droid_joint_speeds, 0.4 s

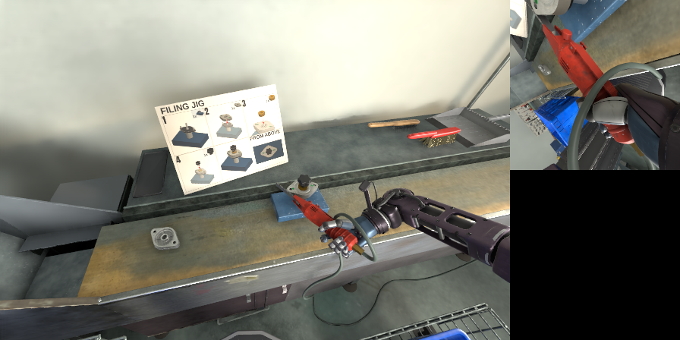R joints 78 35 -110 74 -25 82 -131, 387 -48 117, -78 58 22, -4 30 -95, 0, tips 46 51 80, 21 43 97, 6 23 73, -6 22 75, -16 26 73. Torso joints 594. Base. Head 22 45. Camera 126 28 573, 66 26 -71, 37 -93 0

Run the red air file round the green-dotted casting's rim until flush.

[0.02, -0.01, -0.04, 0.00, 0.03, 0.00, -0.02, 1.00, 0.000, 0.000, 0.000, 0.000, 0.000, 0.000, 0.001, -0.005, -0.006, 0.000, 0.000, 0.000, 0.001, -0.005, -0.008, 0.000, 0.000, 0.000, 0.000, 0.00, 0.00]
